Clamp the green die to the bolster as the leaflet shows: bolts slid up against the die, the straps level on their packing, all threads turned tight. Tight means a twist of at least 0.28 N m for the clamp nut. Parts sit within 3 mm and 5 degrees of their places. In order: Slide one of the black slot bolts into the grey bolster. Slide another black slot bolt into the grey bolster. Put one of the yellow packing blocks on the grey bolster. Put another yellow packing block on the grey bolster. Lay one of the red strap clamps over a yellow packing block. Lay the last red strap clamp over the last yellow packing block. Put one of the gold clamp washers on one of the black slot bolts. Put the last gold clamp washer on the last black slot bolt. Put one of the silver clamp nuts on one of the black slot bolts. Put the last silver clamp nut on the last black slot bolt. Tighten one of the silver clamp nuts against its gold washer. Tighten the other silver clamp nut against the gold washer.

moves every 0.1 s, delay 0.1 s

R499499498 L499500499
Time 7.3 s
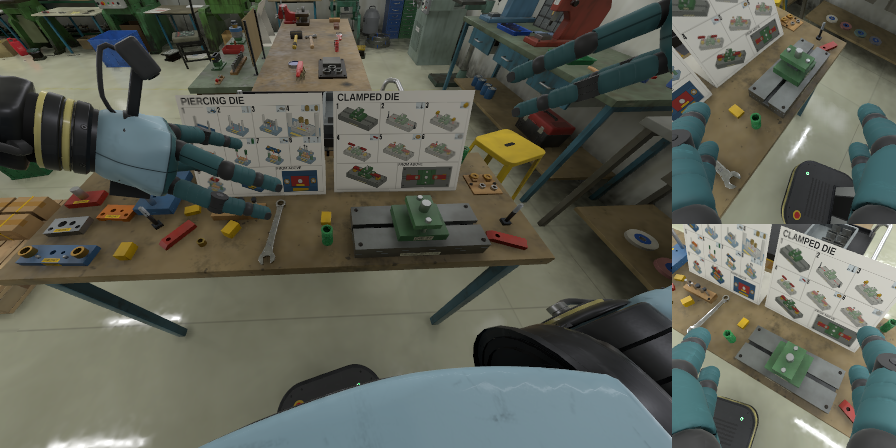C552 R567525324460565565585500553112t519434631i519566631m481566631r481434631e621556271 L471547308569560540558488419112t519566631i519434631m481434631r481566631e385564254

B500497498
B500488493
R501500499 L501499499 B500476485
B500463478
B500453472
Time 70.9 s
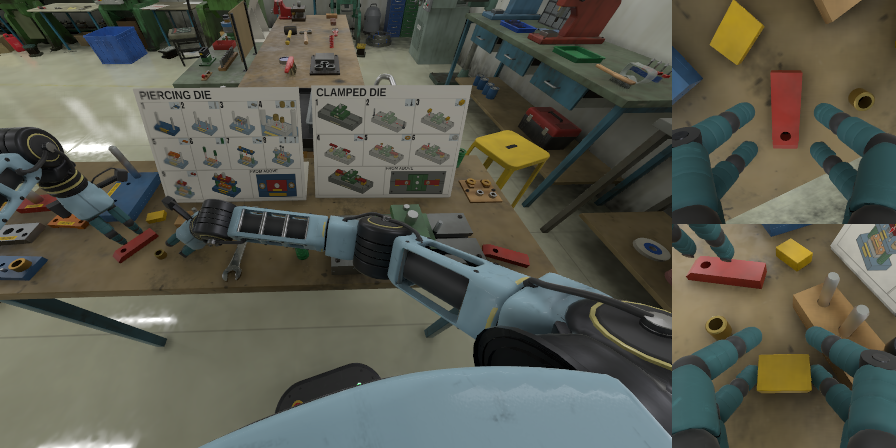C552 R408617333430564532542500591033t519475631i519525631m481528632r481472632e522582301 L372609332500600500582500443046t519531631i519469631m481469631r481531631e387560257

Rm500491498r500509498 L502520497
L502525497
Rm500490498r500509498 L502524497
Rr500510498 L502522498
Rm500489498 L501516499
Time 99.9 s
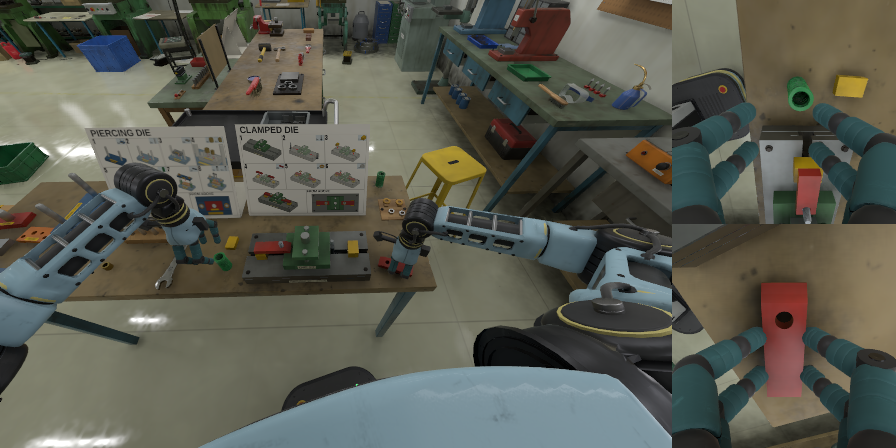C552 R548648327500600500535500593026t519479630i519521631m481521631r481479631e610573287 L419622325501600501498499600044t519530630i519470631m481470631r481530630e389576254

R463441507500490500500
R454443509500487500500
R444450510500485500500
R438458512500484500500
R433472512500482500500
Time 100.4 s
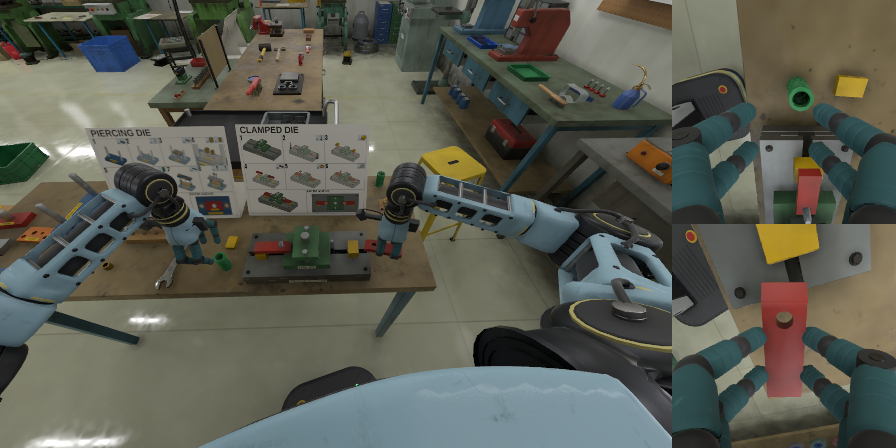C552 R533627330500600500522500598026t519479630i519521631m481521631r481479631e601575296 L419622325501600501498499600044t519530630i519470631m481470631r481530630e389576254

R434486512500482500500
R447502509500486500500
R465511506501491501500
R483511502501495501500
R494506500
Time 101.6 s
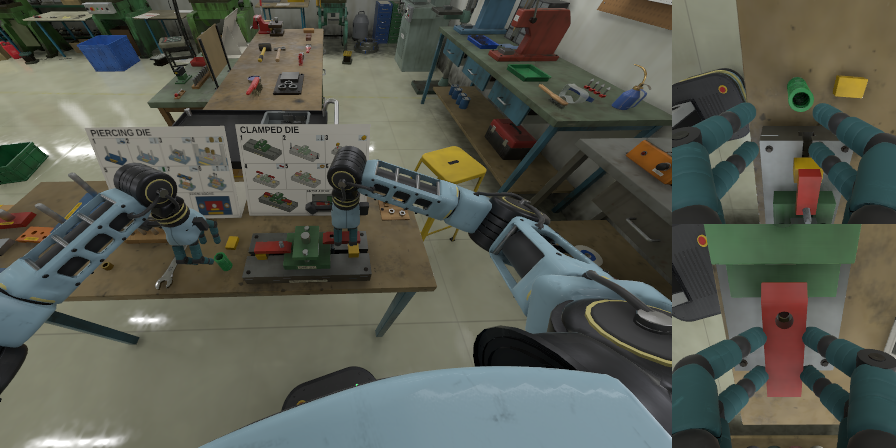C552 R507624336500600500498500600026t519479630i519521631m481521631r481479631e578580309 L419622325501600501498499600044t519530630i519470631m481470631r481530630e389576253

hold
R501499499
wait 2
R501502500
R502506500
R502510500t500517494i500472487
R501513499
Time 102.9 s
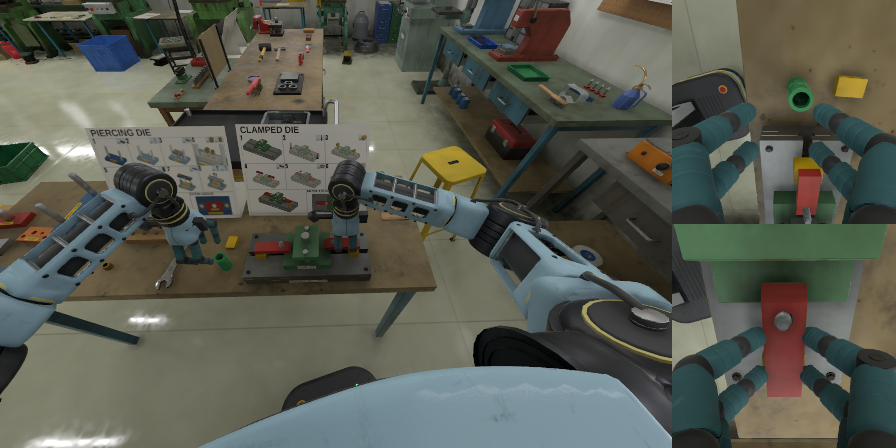C552 R508632336500600500498500600026t519479630i519521631m481521631r481479631e578582308 L419622325501600501498499600044t519530630i519470631m481470631r481530630e389576253

hold
hold
R500501499
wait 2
Rt500508497i500486495m500485495r500514495
Rt500499500i500500501m500499500r500499500
Rt500498500i500502500m500502500r500498500
Rt500496500i500504500m500504500r500496500
Rt500493501i500507500m500508500r500493500
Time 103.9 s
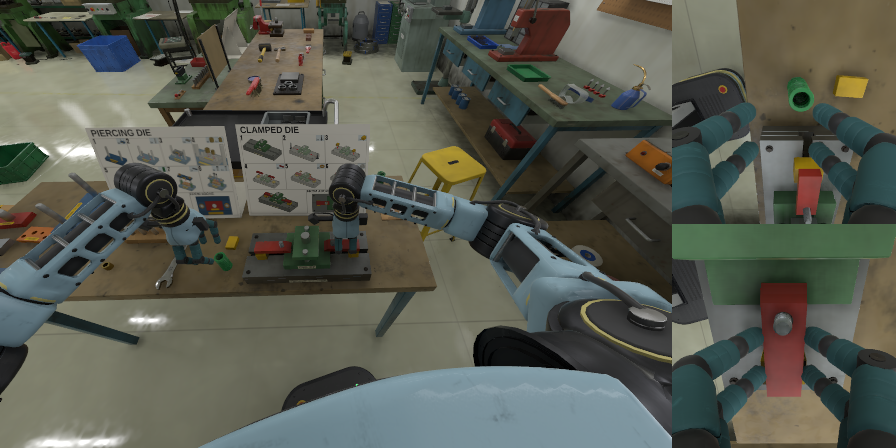C552 R507634336500600500498500600029t519477630i519523631m481523631r481477631e578583308 L419622325501600501498499600044t519530630i519470631m481470631r481530630e389576254

Rt500493501i500507500r500493500
Rt500496500i500505500r500496500
Ri500502500m500502500r500498500
hold
hold
R501490499
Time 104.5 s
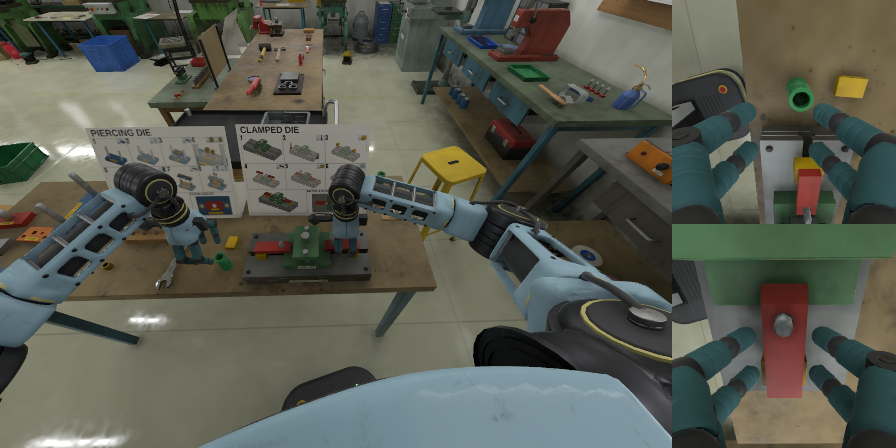C552 R507634336500600500498500600043t519470630i519530631m481530631r481470631e578583307 L419622325501600501498499600044t519530630i519470631m481470631r481530630e389576254

R503480502500501501500m500499500
R512472512500506504500t500505500i500492499m500492499r500508499
R524473524501513508500t500502500i500497500m500497500r500503500
R537484539502520513500t500507499i500489498m500489498r500511498
R547497549503525517500t500500501i500501500m500501500r500499500
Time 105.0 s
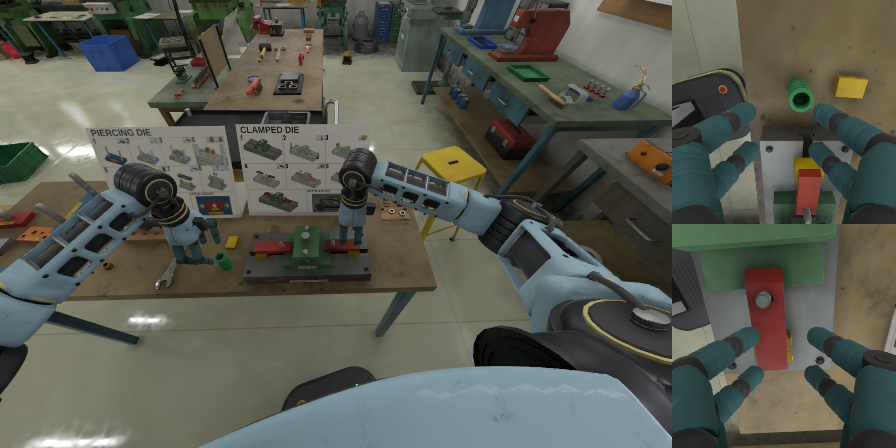C552 R512626341495600501507499600036t519473630i519526631m481526631r481474630e582580308 L419622325501600501498499600044t519530630i519470631m481470631r481530630e390576254

R552507555504528518500r500498501
R554511556506530519500
R554512557508530518500
R554512557510530517500
R554511557512530516500r500499500
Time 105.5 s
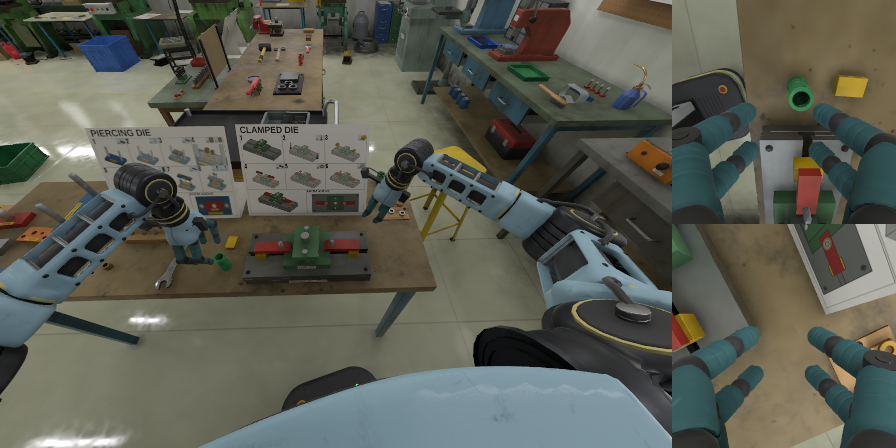C552 R533629365472595515546500589037t519473631i519526631m481526631r481474631e597577299 L419622325501600501498499600044t519530630i519470631m481470631r481530630e389576253

R553511556513531515500
R552512554514530514500
R548512551514528512500
R539510541513523510500
R529507530510517507500
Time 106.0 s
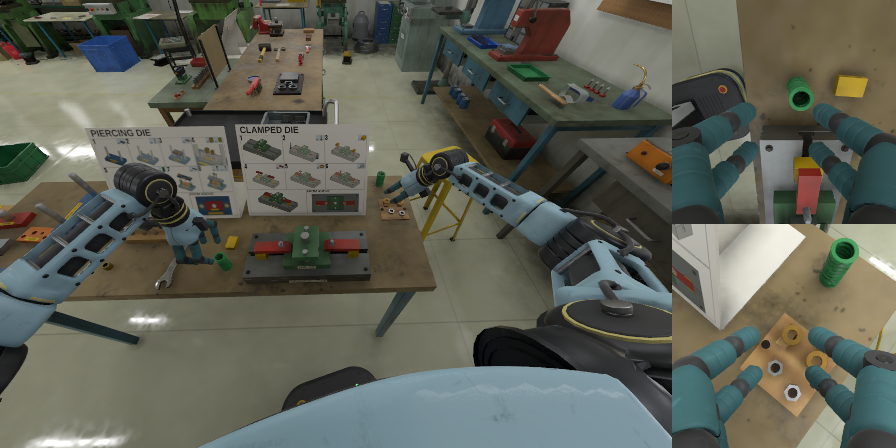C552 R554634389465583544579500562037t519473631i519527631m481526631r481473631e602578294 L419622325501600501498499600044t519530630i519470631m481470631r481530630e389576253

R516504516506510503500
R507501506503505501500
R501500501
hold
hold
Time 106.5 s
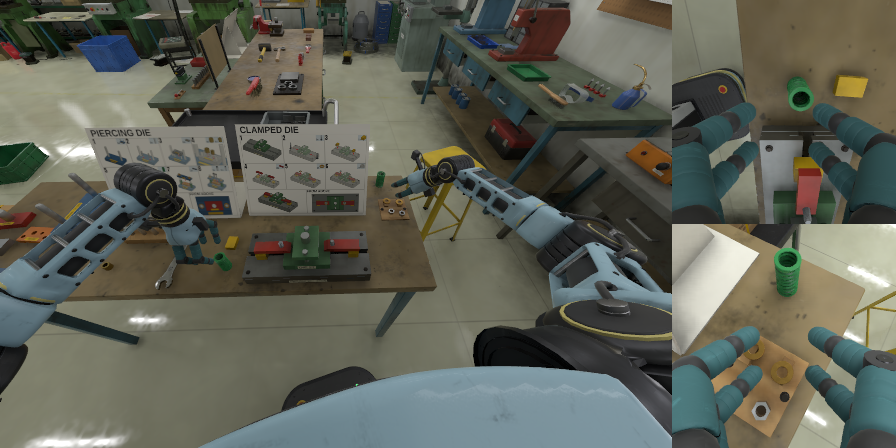C552 R560635395468578554586500552037t519473631i519527631m481526631r481473631e602579293 L419622325501600501498499600044t519530630i519470631m481470631r481530630e389576253

hold
hold
hold
R498498498
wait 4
R499508499
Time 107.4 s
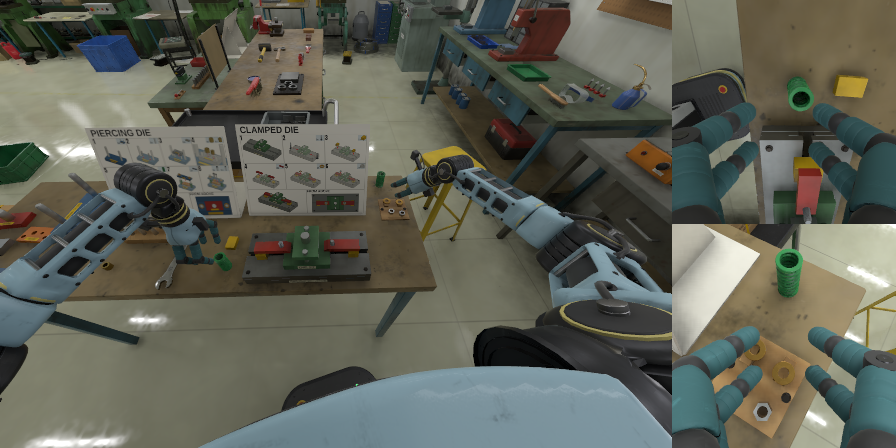C552 R560635395468578554586500552037t519473631i519527631m481526631r481473631e602579293 L419622325501600501498499600044t519530630i519470631m481470631r481530630e389576253

R499517499
R499524499
R499525499
R499524498
R499520498
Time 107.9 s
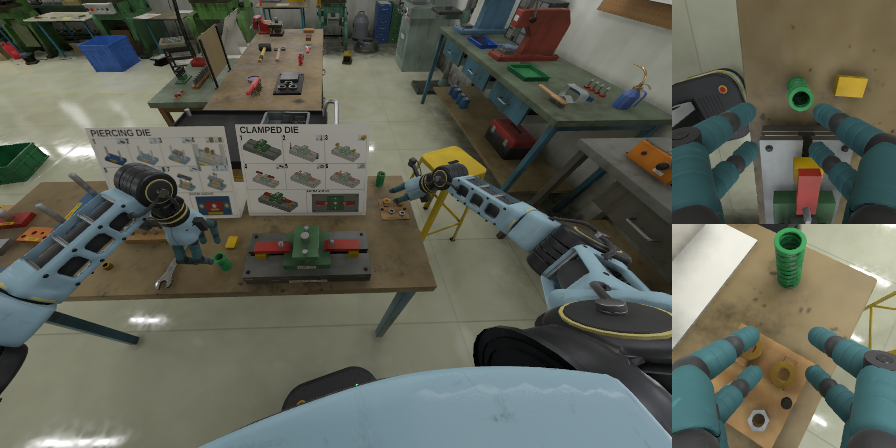C552 R559643395467578554586500552037t519473631i519527631m481526631r481473631e600582294 L419622325501600501498499600044t519530630i519470631m481470631r481530630e389576253

R500513498
hold
hold
Rt500506500i500496501m500496501r500505500
hold
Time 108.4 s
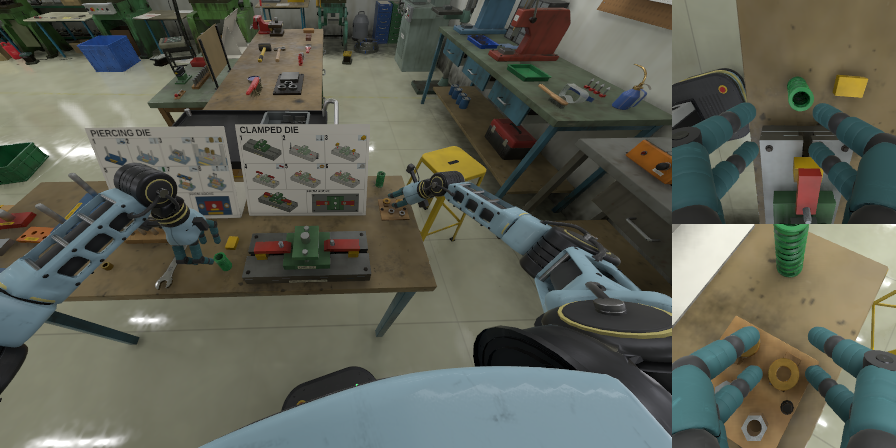C552 R559647395468578554586500552037t519473631i519527631m481526631r481473631e598584294 L419622325501600501498499600044t519530630i519470631m481470631r481530630e389576253

Rt500506500i500496500m500495500r500505500
Rt500506500i500494500m500494500r500505500
Rt500506500i500494500m500494500r500505500
Rt500506500i500495500m500494500r500505500
Rt500506500i500495500m500500499r500500499
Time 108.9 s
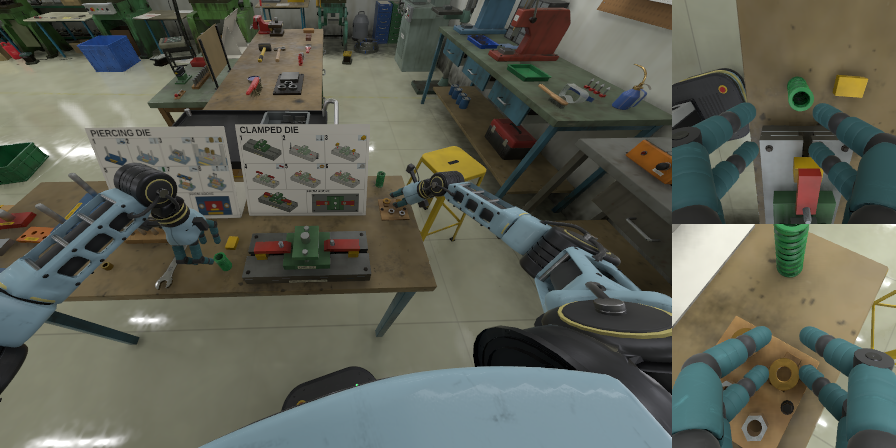C552 R559647395468578554586500552019t519484632i519519631m481520632r481479632e598584294 L419622325501600501498499600044t519530630i519470631m481470631r481530630e389576253

Rt500506499i500494499m500500499r500500499
Rt500506499i500495500
Rt500506500i500495500
Ri500496500
Rt500504500i500495500r500500501
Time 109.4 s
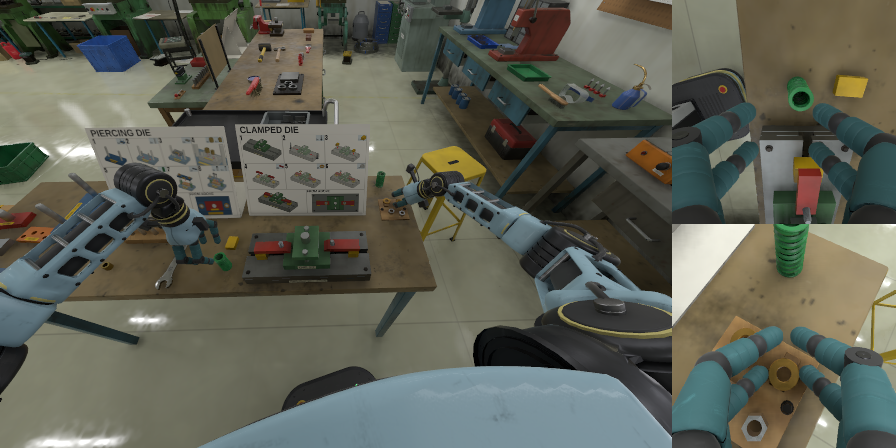C552 R559647395468578554586500552003t519493631i519512631m481521631r481478631e598584294 L419622325501600501498499600044t519530630i519470631m481470631r481530630e389576253

Ri500495500r500500501
Ri500495500r500501500
Ri500495500r500501500
Rt500503499i500495498m500495499r500507498
Rt500504498
Ri500495497m500494498r500507498
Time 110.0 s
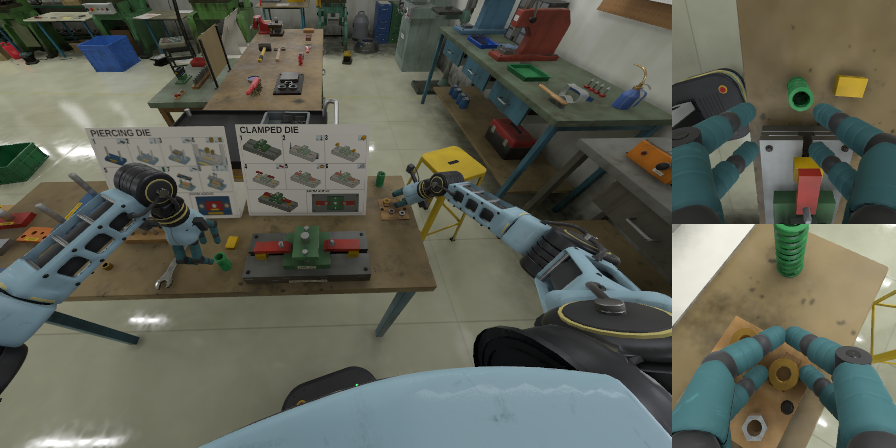C552 R559647395468578554586500552000t519494631i519508632m481521631r481479632e598584294 L419622325501600501498499600044t519530630i519470631m481470631r481530630e389576253

hold
hold
hold
hold
Ri500496498
hold
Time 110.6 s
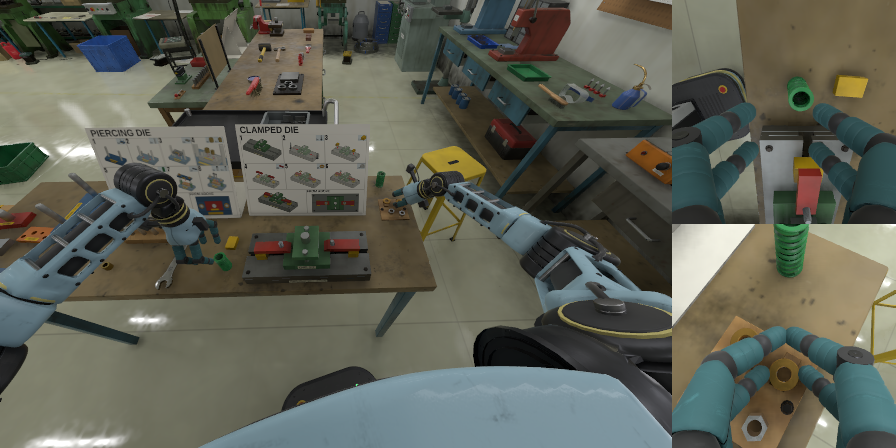C552 R559647395468578554586500552000t519495631i519508631m481520631r481480631e598584294 L419622325501600501498499600044t519530630i519470631m481470631r481530630e389576253

hold
hold
hold
Rt500502499i500496498
hold
hold
hold
hold
hold
hold
hold
hold
Ri500497498
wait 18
R499490498
R496479497
R488464492501497500500
R479454486501493500500
R469449480500490500500
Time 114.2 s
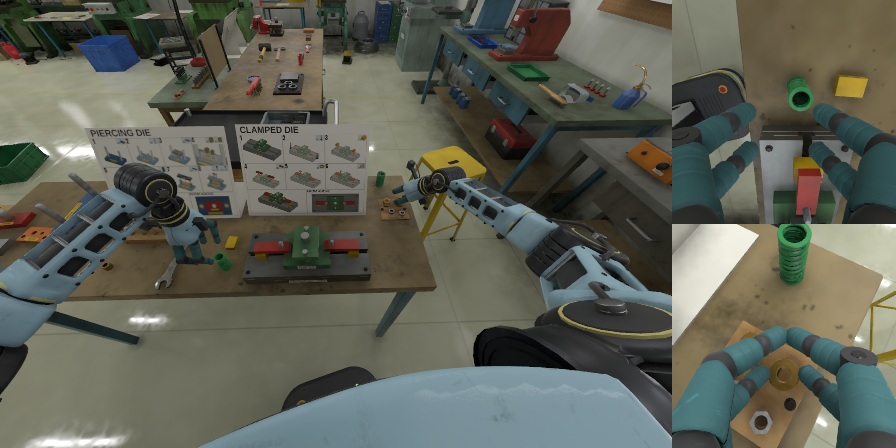C552 R558642394467578554585500552000t519496630i519509630m481520631r481480631e600582293 L419622325501600501498499600044t519530630i519470631m481470631r481530630e389576253

R461449475500488500500
R457450473499486500500
R455451471499485500500
R453454470499485501500
R450459468500484501500
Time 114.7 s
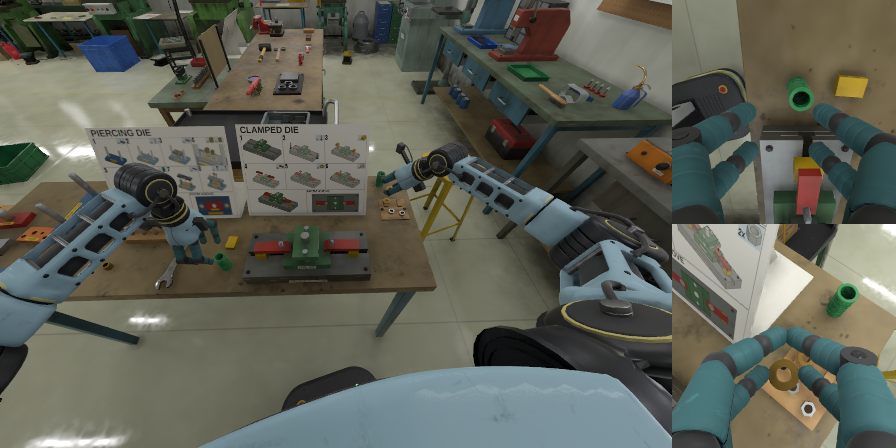C552 R543621385459578548576499566000t519496630i519509630m481520631r481480631e605575293 L419622325501600501498499600044t519530630i519470631m481470631r481530630e389576254

R446465467500483501500
R444470465500482500500
R442476464499482500500
R441481463499481500500
R440485463499481501500
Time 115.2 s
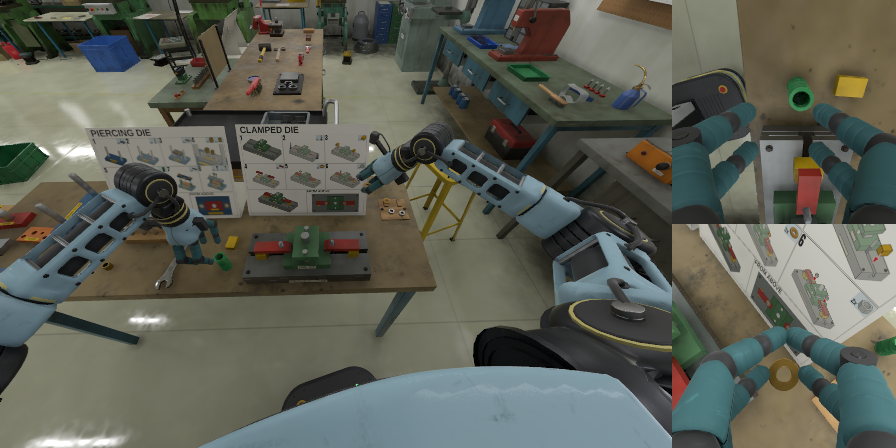C552 R520606371449578537558499581000t519496630i519509630m481520631r481480631e601574297 L419622325501600501498499600044t519530630i519470631m481470631r481530630e389576254

R440489462500481501500
R440494462500481501500
R440500462500481500500
R441508463500481500500e461516514
R442515464500482500500 Le502504501
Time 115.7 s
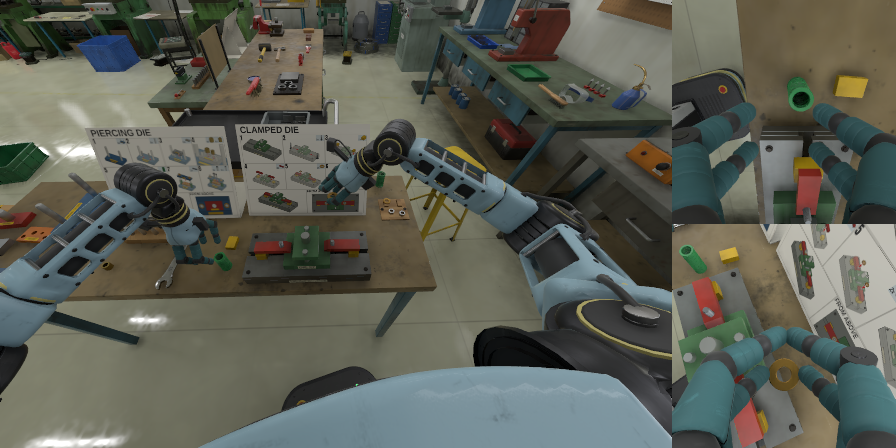C552 R494603356441578521534500594000t519496630i519509630m481520631r481480631e590578304 L419622325501600501498499600044t519530630i519470631m481470631r481530630e389576254

R445524465500483501500
R447530466500484501500
R450534468500484501500
R453535470500485500500
R465532478500489500500
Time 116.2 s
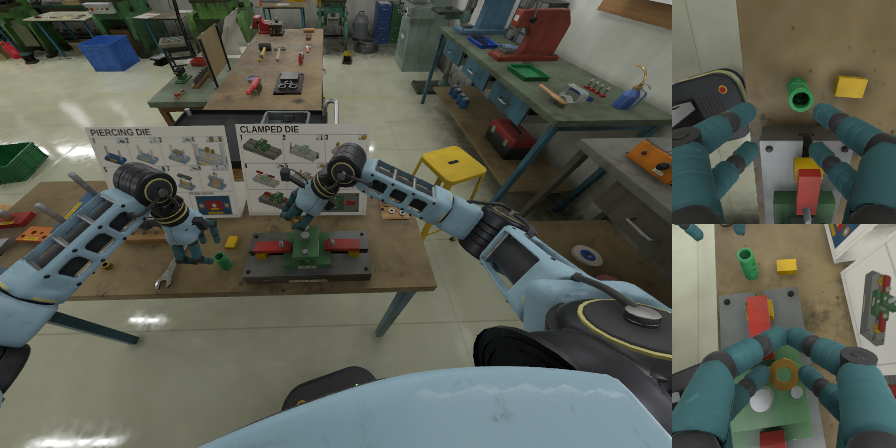C552 R470612341438578505509500600000t519496630i519509630m481520631r481480631e573585308 L419622325501600501498499600044t519530630i519470631m481470631r481530630e390577253

R478527486500494500500
R491517493
R498509496501499501500
hold
hold
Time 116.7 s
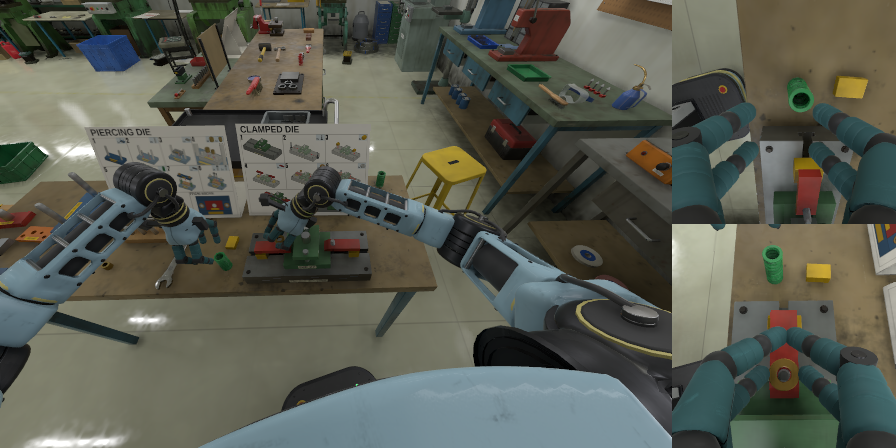C552 R460623335437578499498500600000t519496630i519509630m481520631r481480631e565589307 L419622325501600501498499600044t519530630i519470631m481470631r481530630e390577253

R501499500
hold
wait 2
R503499500
hold
hold
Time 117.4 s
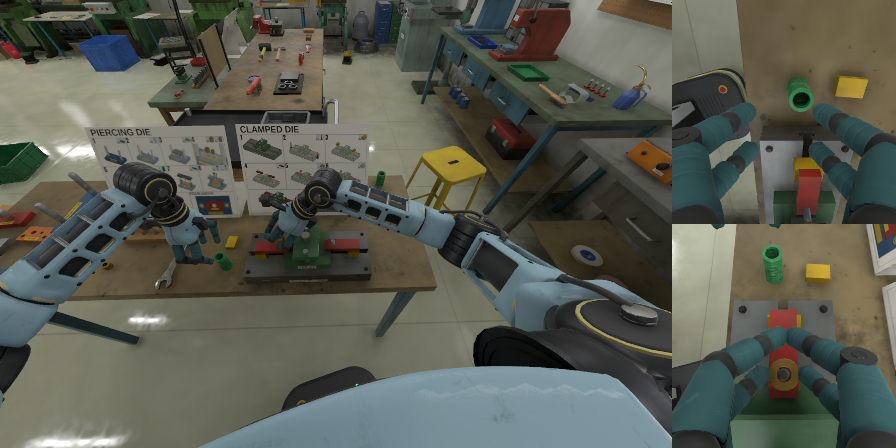C552 R461623335437578499498500600000t519496630i519509630m481520631r481480631e566589307 L419622325501600501498499600044t519530630i519470631m481470631r481530630e390577253

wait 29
R500502499
R500504498
R500507498
R500507498
R501508499
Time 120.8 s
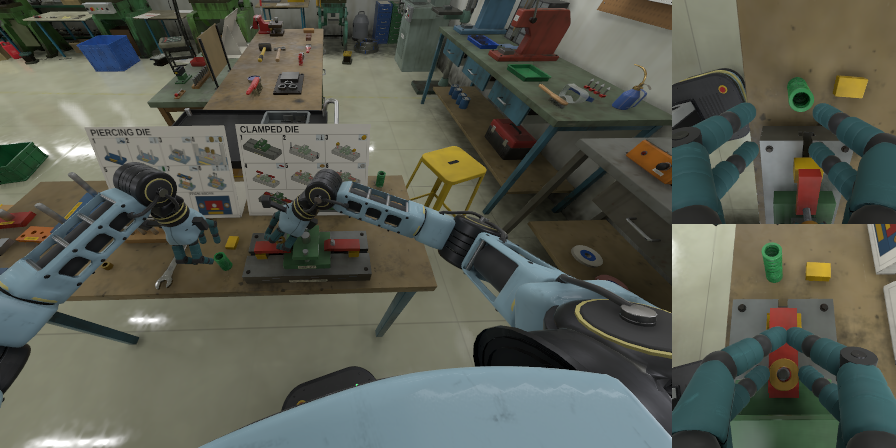C552 R461624335437578499498500600000t519496630i519509630m481520631r481480631e566590307 L419622325501600501498499600044t519530630i519470631m481470631r481530630e390577253

R501508499
R501509499
R501509499
hold
hold
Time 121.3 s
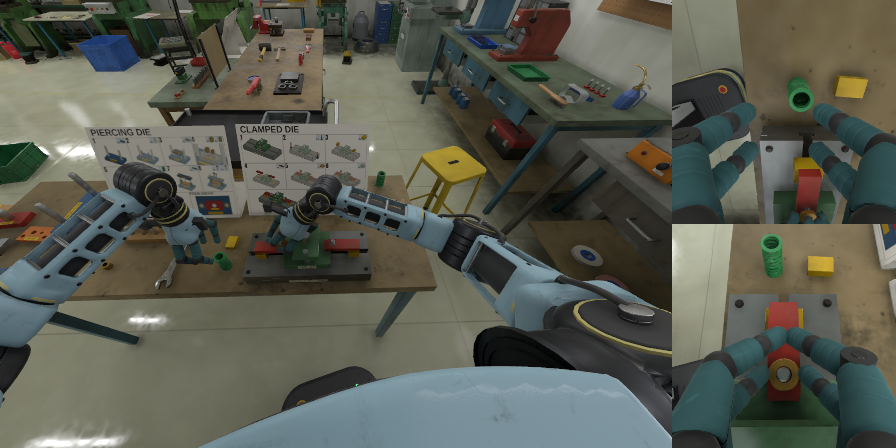C552 R461628335437578499498500600000t519496630i519509630m481520631r481480631e566591306 L419622325501600501498499600044t519530630i519470631m481470631r481530630e390577253

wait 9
Rt500501499i500497499m500495499
Rt500493500i500504500m500498499r500502499
Rt500483501i500513501m500503500r500497500
Rt500479501i500518501m500506500r500495500
Rr500495500
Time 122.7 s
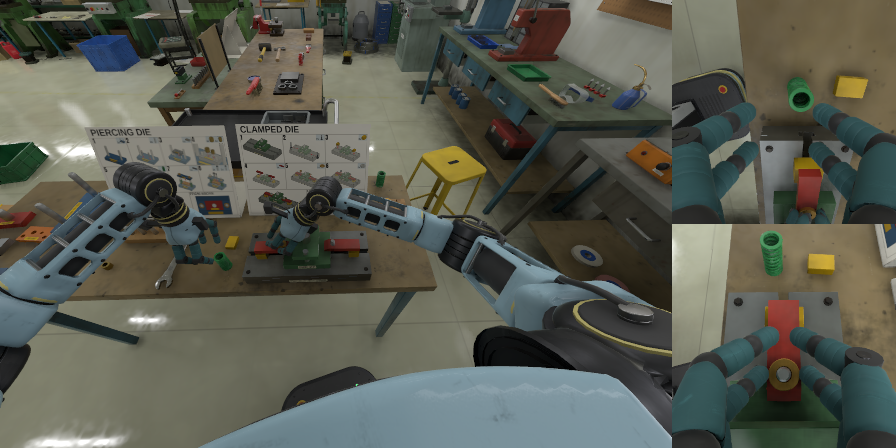C552 R461629335437578499498500600014t519485631i519515631m481522631r481478631e566591306 L419622325501600501498499600044t519530630i519470631m481470631r481530630e390577254

hold
hold
Ri500501500
hold
Rt500501500i500499500
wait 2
R501490499
R503480499500501500500t500499500i500501500m500501500r500499500
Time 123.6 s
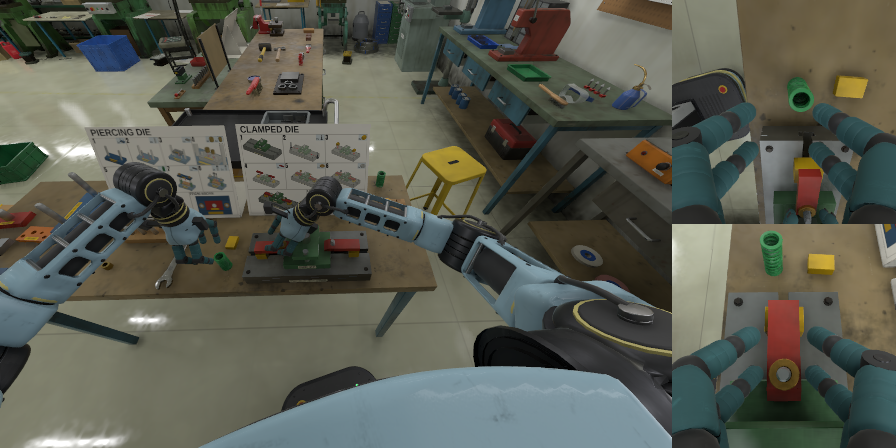C552 R461629335437578499498500600036t519474631i519526631m481526631r481474631e566591306 L419622325501600501498499600044t519530630i519470631m481470631r481530630e390577254

R510465500500503501500
R520456502500506501500
R535449504500511502500
R547449506500515502500
R557454510500519503500
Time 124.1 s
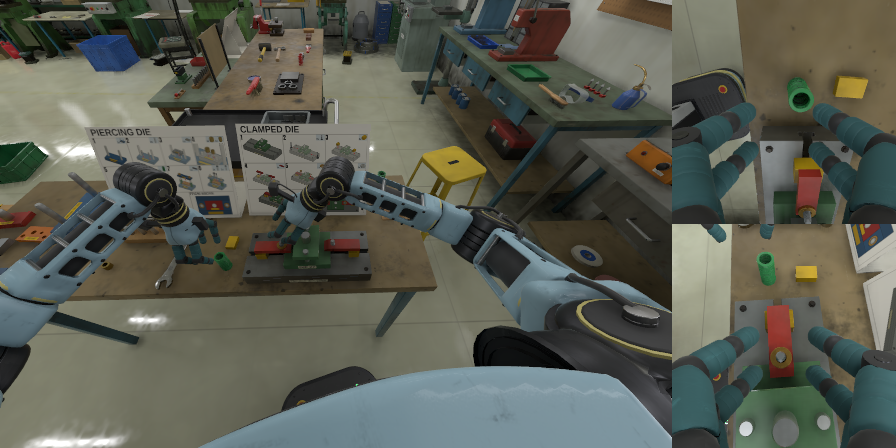C552 R468612336436577505507499600037t519473631i519527631m481527631r481473631e572587307 L419622325501600501498499600044t519530630i519470631m481470631r481530630e390577253

R562461514500521503500e551484485
R566473521500522503500
R567484528500522503500
R566495535501522503500
R564503539501522503500
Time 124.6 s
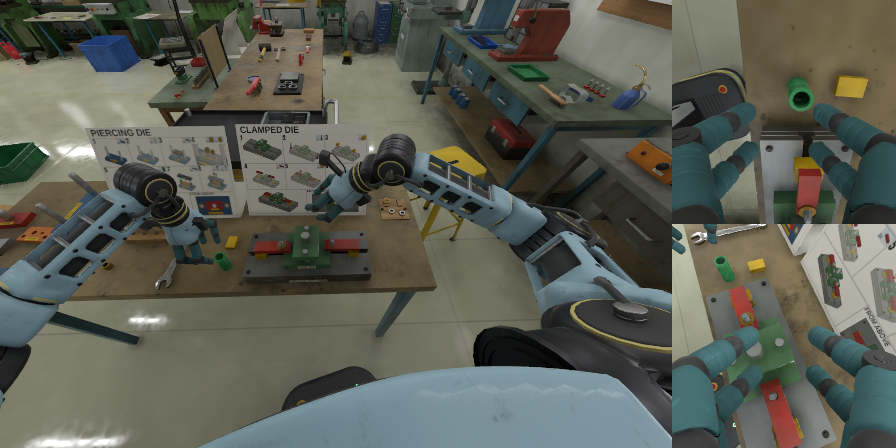C552 R494600345437573525537500593037t519473631i519527631m481527631r481473631e594580300 L419622325501600501498499600044t519530630i519470631m481470631r481530630e390577254

R562510541502521502500
R560515543502521502500
R557521545502520502500
R553526546502519502500
R549532546502517501500
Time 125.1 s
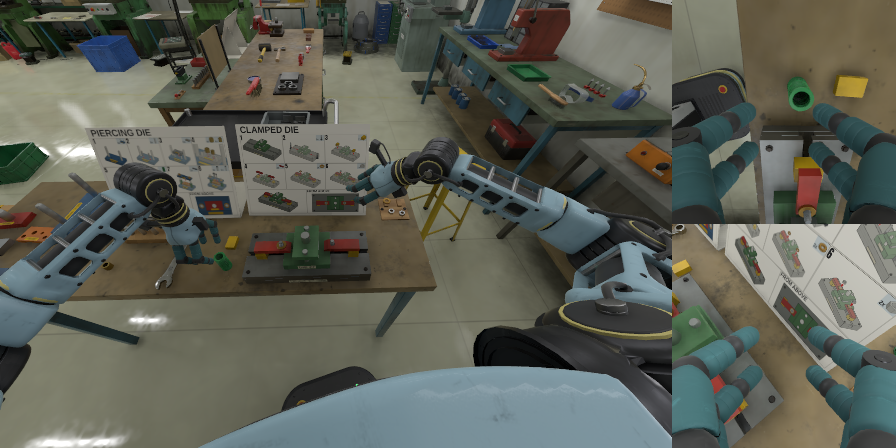C552 R520605363445570545563501577037t519473631i519527631m481527631r481473631e608573290 L419622325501600501498499600044t519530630i519470631m481470631r481530630e390577254

R546537546502516501500
R542542546502515501500
R539545546502515501500
R536545544502514500500
R533543541502513500500
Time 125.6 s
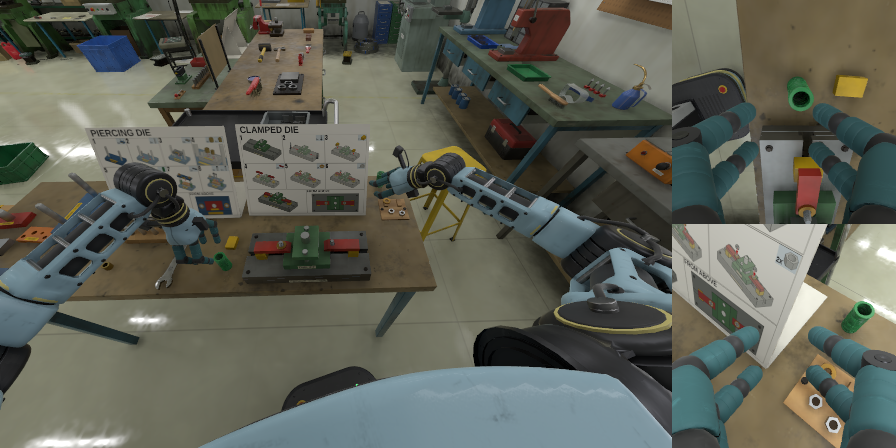C552 R539622384454568557579501562037t519473631i519527631m481527631r481473631e608576288 L419622325501600501498499600044t519530630i519470631m481470631r481530630e390577254

R527536533502510500500
R519526524502508500500
R510514513
R504506505
hold
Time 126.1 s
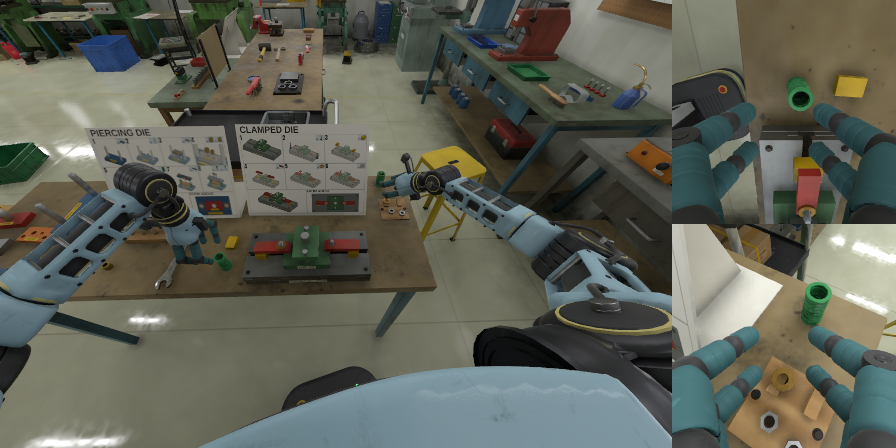C552 R549634396461567564586500552038t519473631i519527631m481527631r481473631e601583291 L419622325501600501498499600044t519530630i519470631m481470631r481530630e389577253

hold
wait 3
R499499498
R498499498
hold
hold
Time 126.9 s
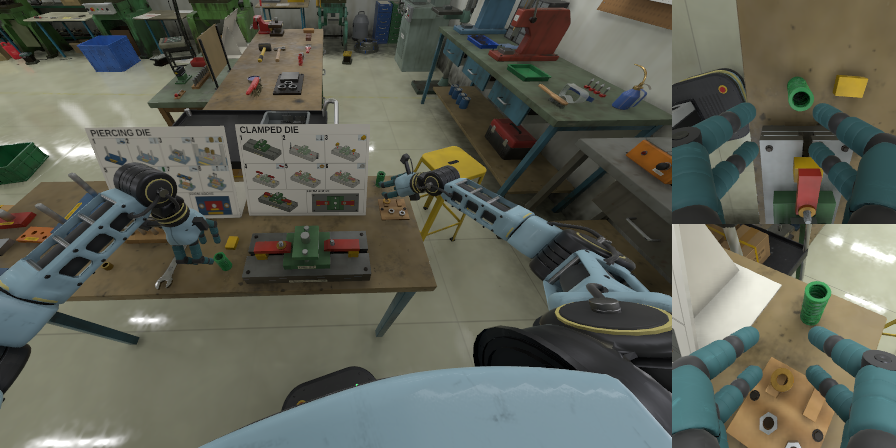C552 R549634396462567564586500551038t519473631i519527631m481527631r481473631e601583292 L419622325501600501498499600044t519530630i519470631m481470631r481530630e390577253

hold
R499507499
R499516499
R498524498
R498526498
R499524498
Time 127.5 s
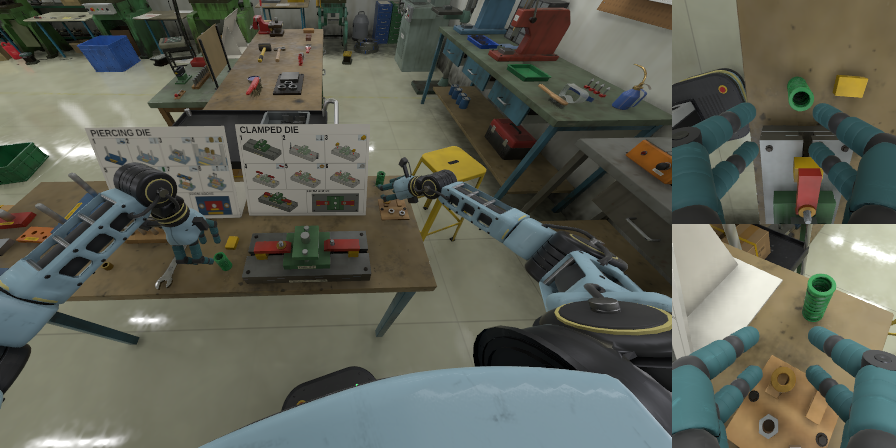C552 R548639396462567564586500552038t519473631i519527631m481527631r481473631e599585292 L419622325501600501498499600044t519530630i519470631m481470631r481530630e390577254

R500520499
R500512499
hold
R500501498
Rt500505500i500495500m500495500r500505500
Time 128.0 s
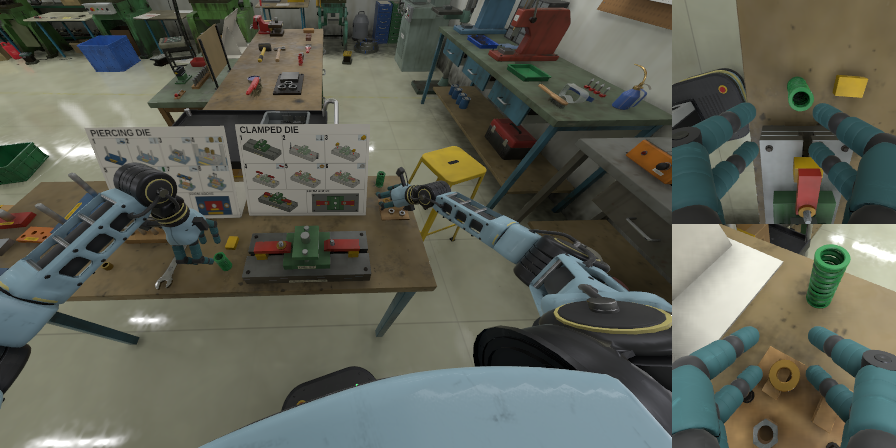C552 R548647396462567564586500552038t519473631i519527631m481527631r481473631e596588292 L419622325501600501498499600044t519530630i519470631m481470631r481530630e390577253

hold
R500499499t500506500i500495500r500505500
Rt500506500i500494500m500495500r500505500
Rt500506500i500495500m500496500r500505500
Rt500506500i500495500m500495500r500505500
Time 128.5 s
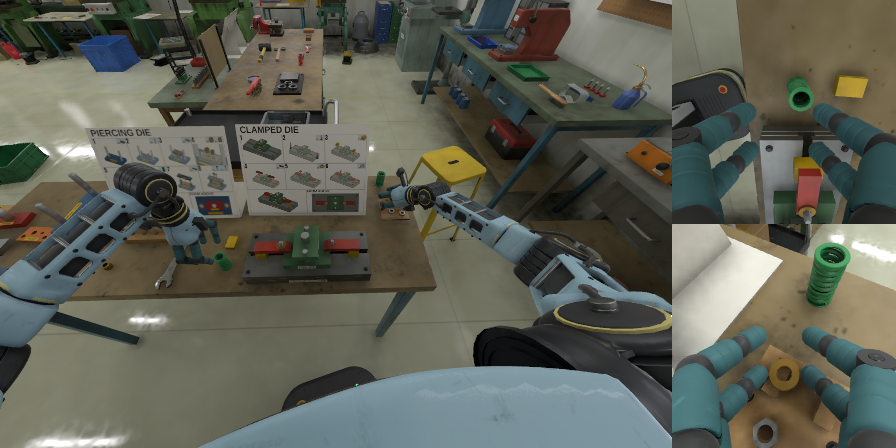C552 R548647396462567564586500552025t519480631i519521631m481522631r481478631e597588292 L419622325501600501498499600044t519530630i519470631m481470631r481530630e390577253

Rt500506500i500495500m500501500r500500499
Rt500506500i500495500m500501500
Rt500506500i500495500
Rt500506500i500495500
Rt500506500i500495500r500500501
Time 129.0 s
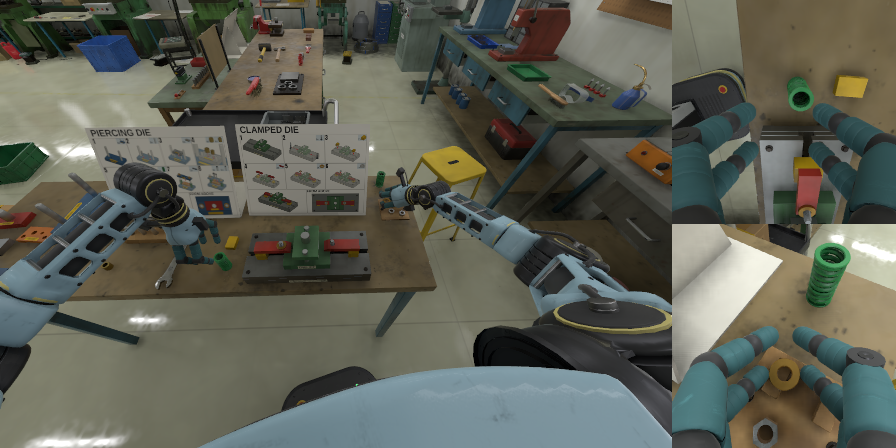C552 R548647396462567564586500552008t519489631i519514631m481522631r481479631e597588292 L419622325501600501498499600044t519530630i519470631m481470631r481530630e390577253

Rt500505500i500495500r500499501
Ri500495500
Ri500494500
Rt500504498i500495497m500494498r500506498
Rt500501499i500496499m500495499r500506499
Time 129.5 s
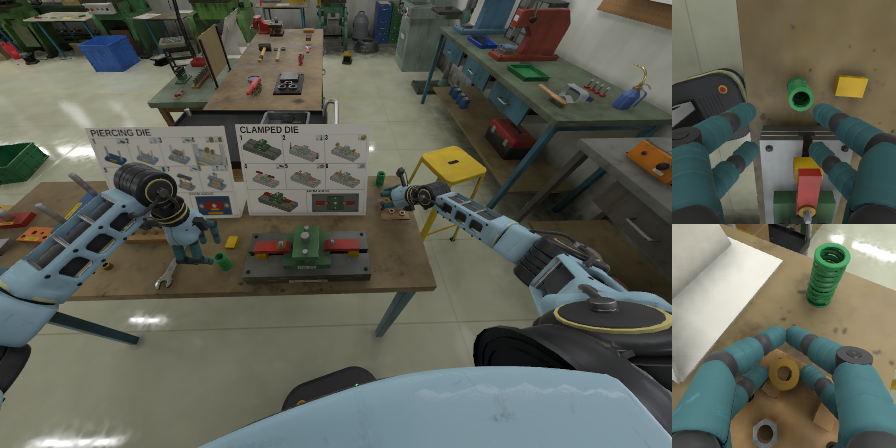C552 R548647396462567564586500552000t519495632i519508632m481522631r481478632e596588292 L419622325501600501498499600044t519530630i519470631m481470631r481530630e390577253

Rm500498500r500503500
Rt500504498i500493498m500496499r500505499
Ri500493497
hold
hold
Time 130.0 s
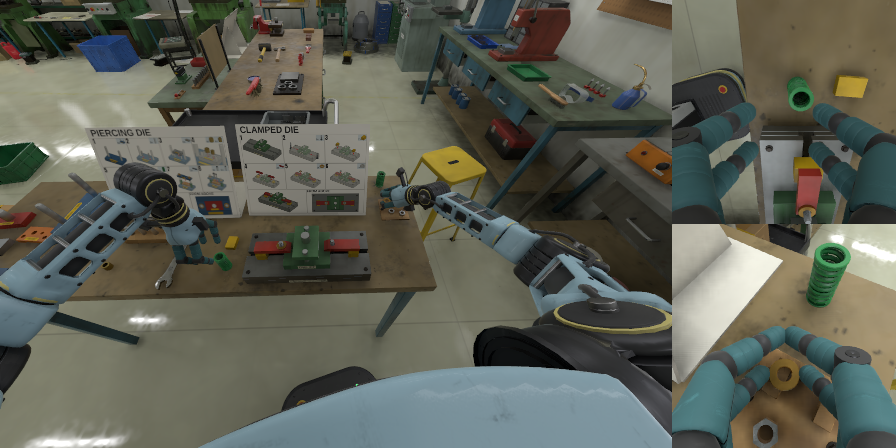C552 R548647396462567564586500552000t519495631i519507632m481521631r481480631e597588292 L419622325501600501498499600044t519530630i519470631m481470631r481530630e390577253

R499491498
R497482495500498500500
R488473485500493500500
R478470472500487500500i500495497
R468473461500481500500
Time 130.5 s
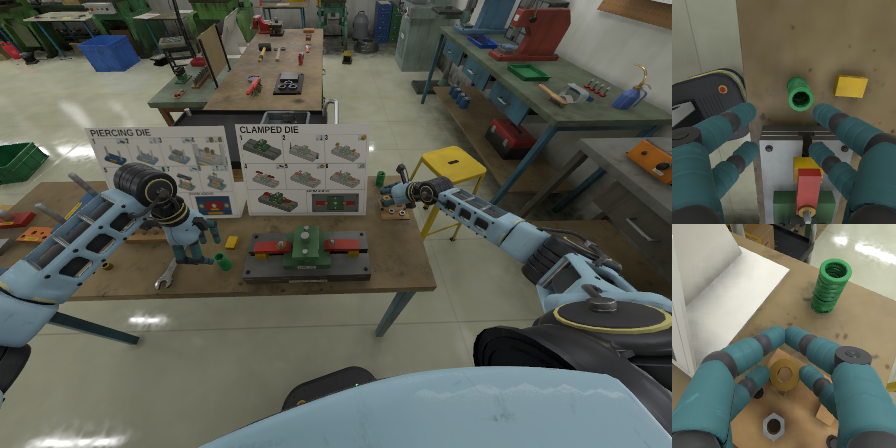C552 R546641393459567562584500555000t519495631i519507631m481521631r481480631e599586291 L419622325501600501498499600044t519530630i519470631m481470631r481530630e390577253

R462477453500477500500m500495499
R458480450499474501500t500503499
R457482448499473501500
R456483449499473501500
R456483449500473500500i500495498
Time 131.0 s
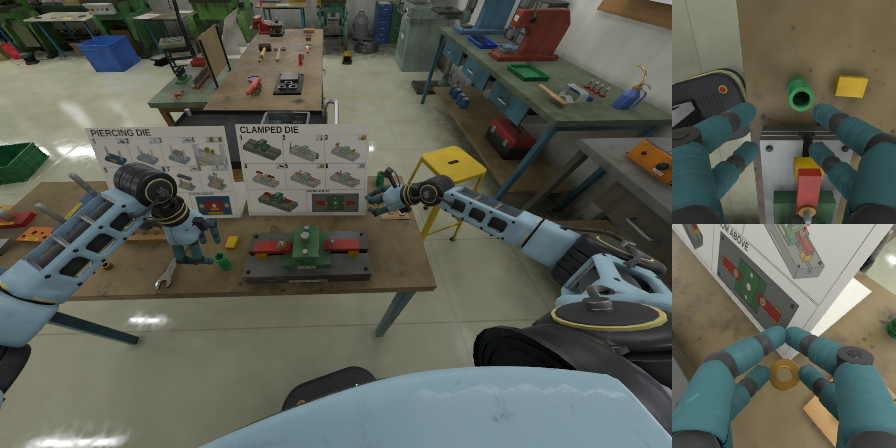C552 R530632374441567545561500579000t519495631i519508631m481520631r481480631e606580288 L419622325501600501498499600044t519530630i519470631m481470631r481530630e390577254

R456483449500473500500
R456482448500473500500
R456482448499474501500
R456482449499474501500
R457483450499474501500t500502499
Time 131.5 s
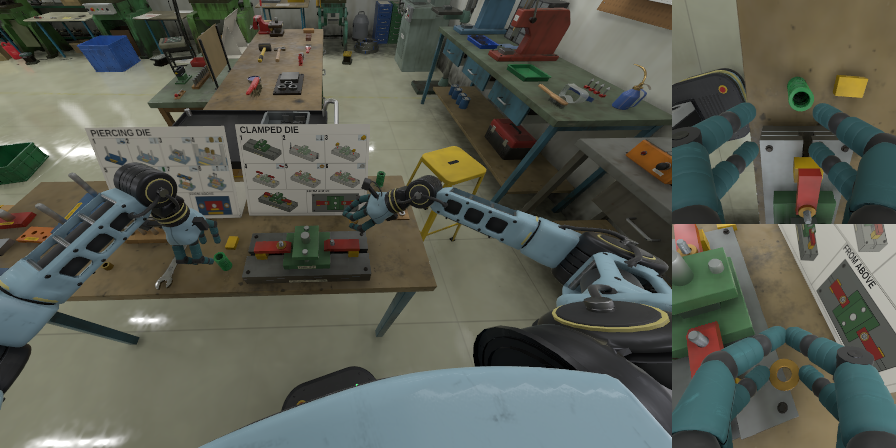C552 R511625352429567521528500596000t519495631i519508631m481520631r481480631e606580288 L419622325501600501498499600044t519530630i519470631m481470631r481530630e390577254

R460484453500475501500
R469493463500481500500i500496498
R479501475500487500500t500502498
R489505486500493500500
hold
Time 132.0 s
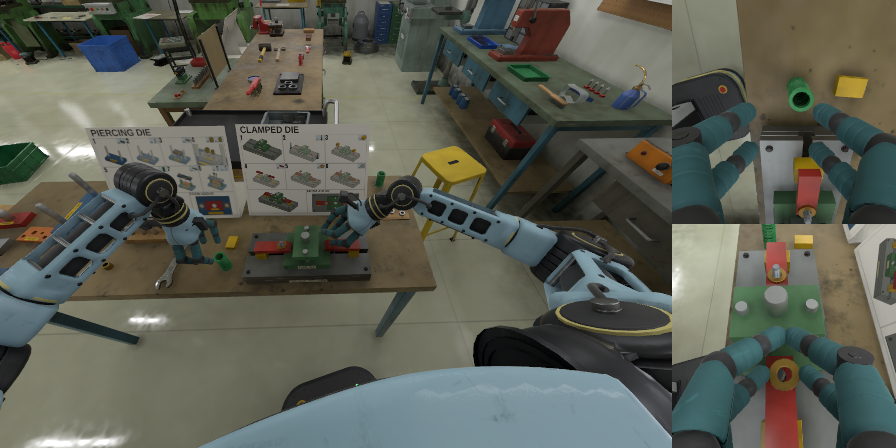C552 R497622337426567500500500600000t519495631i519508631m481520631r481480631e601583292 L419622325501600501498499600044t519530630i519470631m481470631r481530630e390577254

hold
hold
hold
hold
hold
hold
hold
hold
hold
hold
Rt500502499
Ri500497498
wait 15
R501502500
R501505500
R501507500
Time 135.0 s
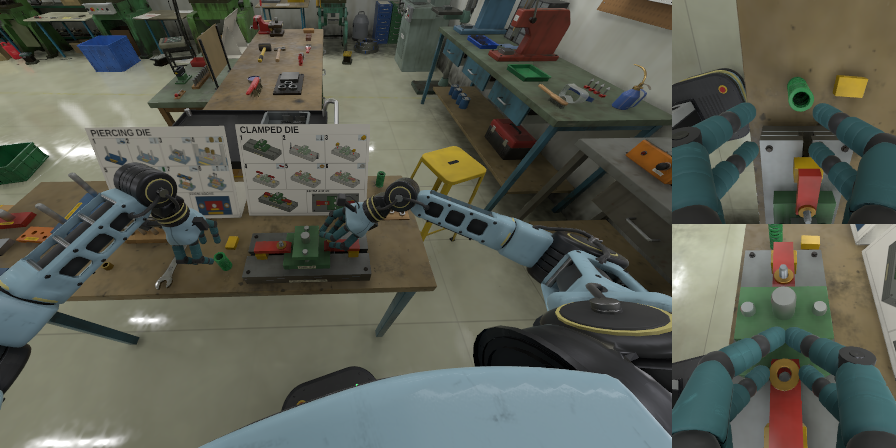C552 R497623336426567499498500600000t519495630i519508630m481520631r481480631e600584292 L419622325501600501498499600044t519530630i519470631m481470631r481530630e390577254

R501508500
R501508499
R501509499
R500509499
R500509499
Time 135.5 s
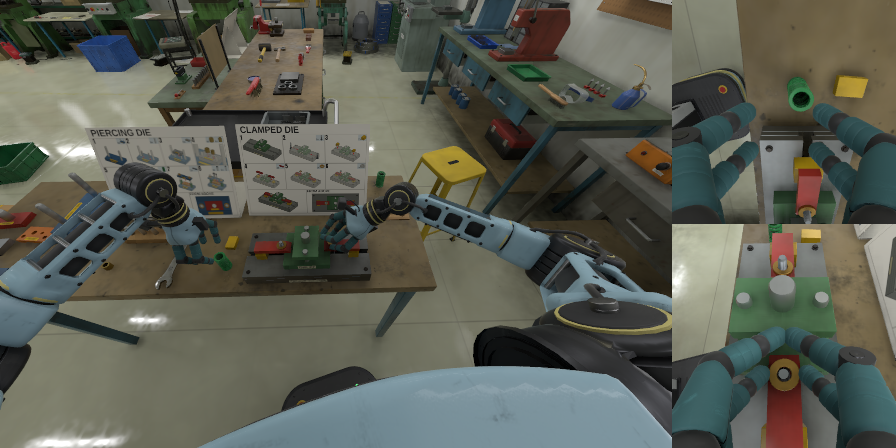C552 R497626336426567499498500600000t519495630i519508630m481520631r481480631e600585291 L419622325501600501498499600044t519530630i519470631m481470631r481530630e390577254

R500507499
hold
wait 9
Rt500501500i500498499m500496499
Rt500493501i500505500m500499499r500501499
Rt500482501i500516501m500503500r500497500
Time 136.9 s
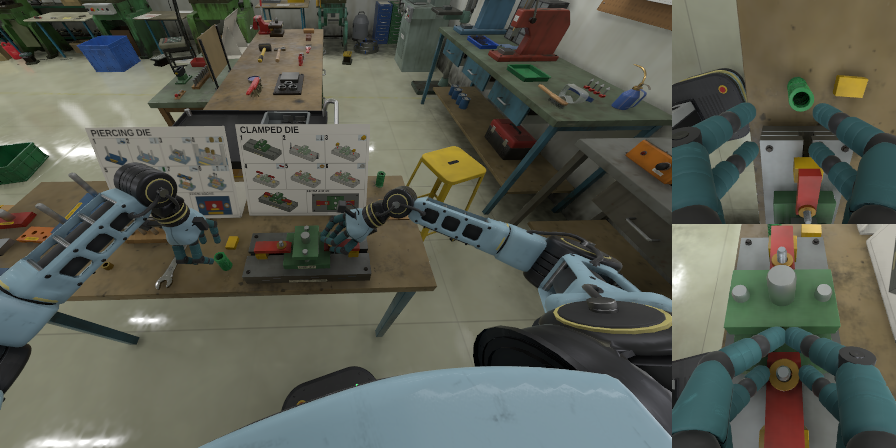C552 R497629336426567499498500600000t519494630i519508630m481520631r481480631e599586291 L419622325501600501498499600044t519530630i519470631m481470631r481530630e390577254

Rt500478501i500520501m500505500r500494500
Rt500484500m500505500
Rt500493500i500508500m500504500r500496500
Rm500502500
Rt500501500
